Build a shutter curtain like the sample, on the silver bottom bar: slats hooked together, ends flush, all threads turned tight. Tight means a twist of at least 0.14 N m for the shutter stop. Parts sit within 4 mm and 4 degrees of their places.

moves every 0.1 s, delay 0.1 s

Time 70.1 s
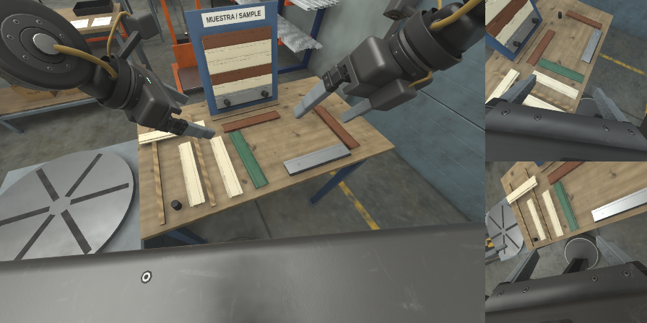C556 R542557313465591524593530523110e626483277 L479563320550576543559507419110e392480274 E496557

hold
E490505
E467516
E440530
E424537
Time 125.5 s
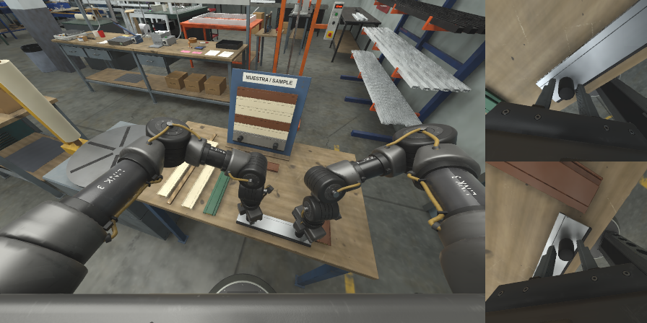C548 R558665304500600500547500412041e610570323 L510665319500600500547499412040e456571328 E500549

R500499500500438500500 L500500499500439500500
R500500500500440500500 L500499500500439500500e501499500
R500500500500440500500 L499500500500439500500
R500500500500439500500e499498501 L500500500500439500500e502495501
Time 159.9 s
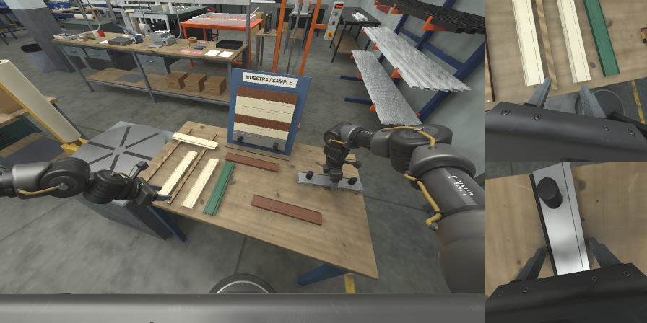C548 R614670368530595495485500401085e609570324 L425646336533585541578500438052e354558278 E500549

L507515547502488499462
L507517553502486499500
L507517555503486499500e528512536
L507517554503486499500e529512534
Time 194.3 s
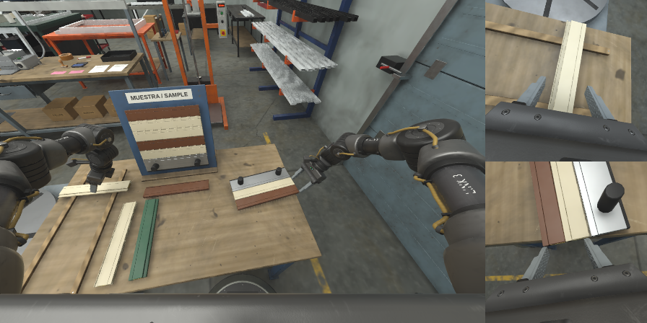C548 R568669362448584484470500596068e612567322 L338656352442581492487501599076e377570306 E500549

hold
L500507500
L500514500
L500520500
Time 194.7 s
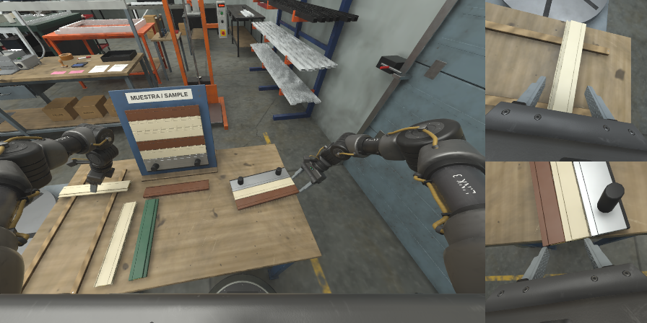C548 R568669362448584484470500596068e612567322 L338657352442581492487501599076e377571306 E500549

L500521501501500500500
L501518501
L500512500500500500460
L500506499500500500460
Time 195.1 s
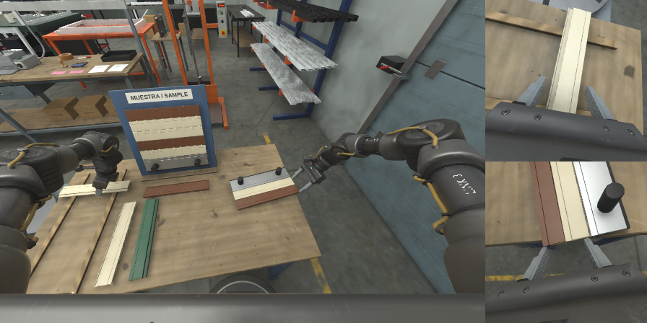C548 R568669362448584484470500596068e612567322 L338665353442581492486500599076e380576307 E500549

L500502499500500500460
L500500500500500500460
R501500499 L501498500500501500490
R505500495 L504491497500503500490
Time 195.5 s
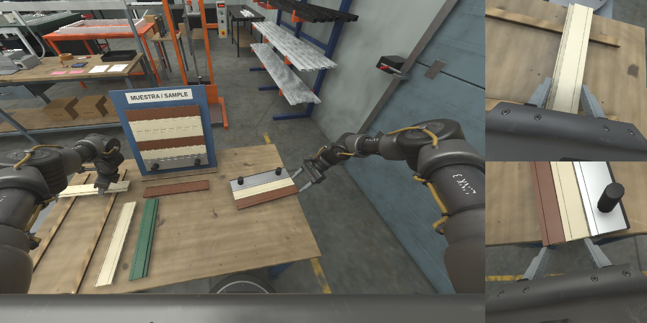C548 R568669362448584484470500596068e612567322 L338667352442581492486500599055e381578308 E500549

R510500489 L508484493500506500490
R511499483 L516486484500513500500
R509499479500499500500e519500489 L524492476500520500500
R505499480 L531497470500526500500
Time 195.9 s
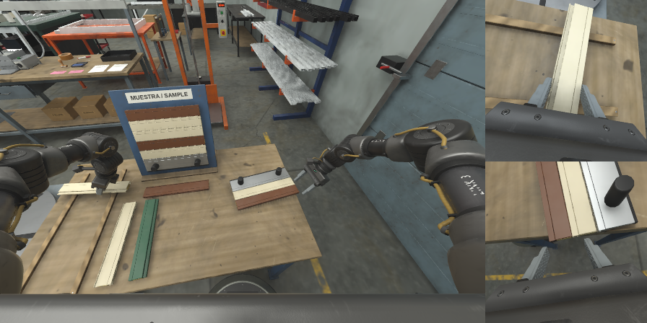C548 R571670359448584484470500596068e617565320 L341663351441581496493500600055e373573302 E500549

R499500485 L537499467499530499500
R496500492 L541501464499532499500e472491464
L543501462499533499500e475494463
L543501462500533499500e477496461
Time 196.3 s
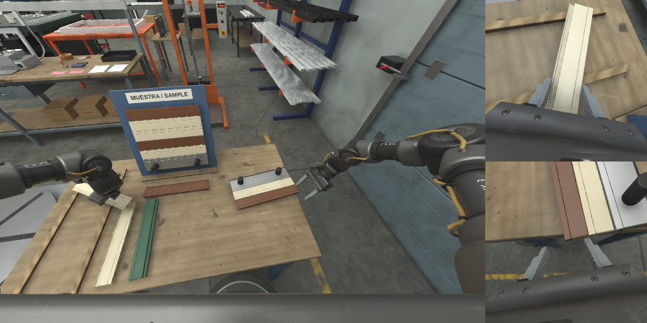C548 R572669353448584483470500595068e621565317 L354661339444581518531500595055e360568287 E500549

L544501462500534499500e479497457
R500500499 L543501463499532499500
L538501467499528499500
L535501471500526499500
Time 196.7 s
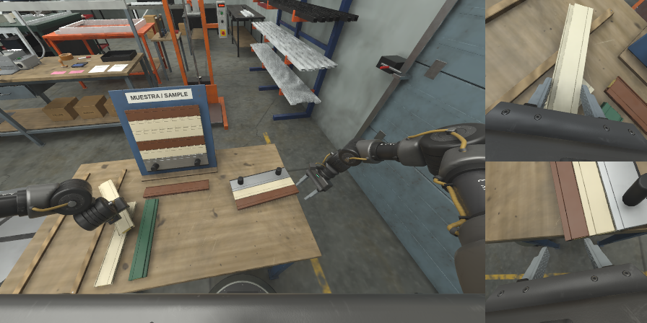C548 R572669352448584483470500595068e622565317 L375662322461582543575501566055e352567270 E500549

L534500475500526500500
L535499478500527500500
L536499482500528500500
L539499486501531500500
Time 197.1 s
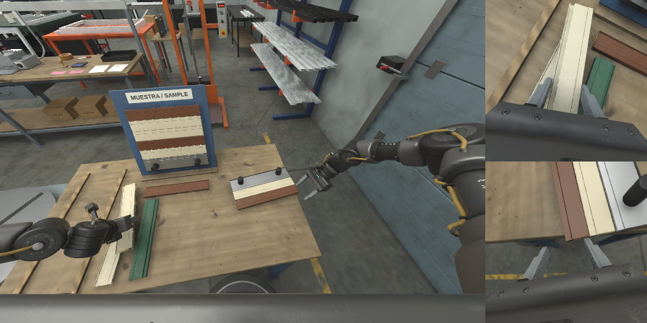C548 R572669352448584483470500595068e622565317 L390662311480582553594501535055e347568254 E500549

L543499491501533500500
L545500497501534500500
L545501502500534500500
L545501503499534500500e504501519
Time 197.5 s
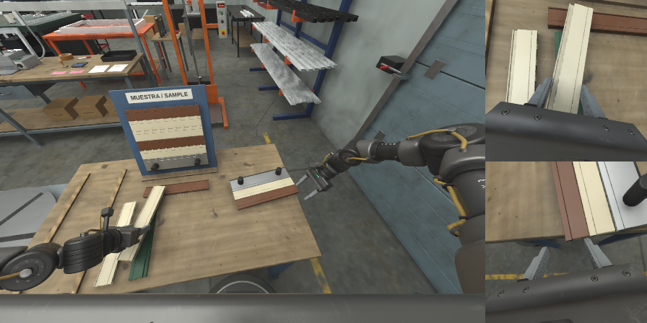C548 R572669352448584483470500595068e622565317 L404661307501582557600501497055e347570251 E500549

L545501503499534500500
L544500503499533500500
L544500502499533500500
L544500502500533500500
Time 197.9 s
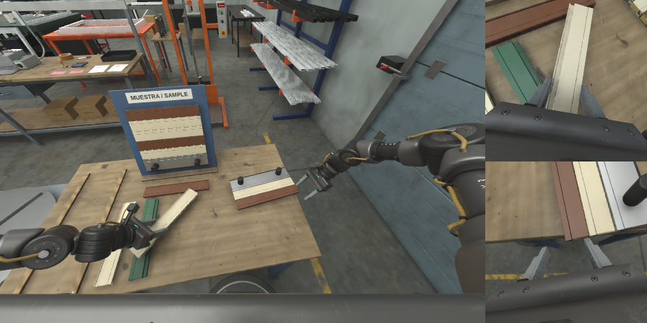C548 R572669352448584483470500595068e622565317 L426662308531583547583501445055e349571260 E500549

L543500501500533500500e516503540
L542500501499533500500e520502544
L536503501499528500500e521503540
L526510501499519500500e519506531
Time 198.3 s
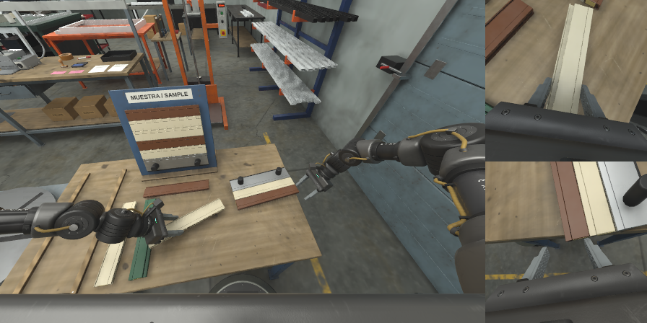C548 R572669352448584483470500595068e622565317 L442662309547583531553501415055e356573277 E500549

L517515501500511500500
L510516501
L507514501
hold
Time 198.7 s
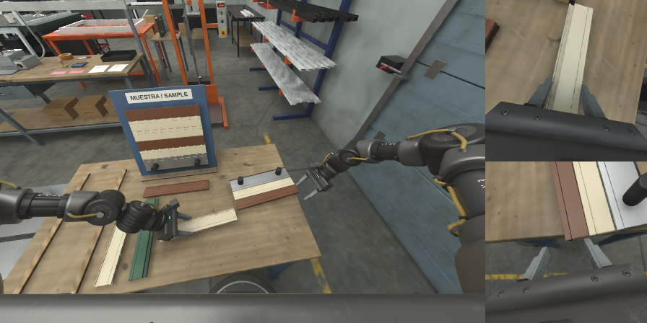C548 R572669352448584483470500595068e622565317 L452667310553583517530500405055e362577286 E500549

hold
hold
L501500500
L503500500
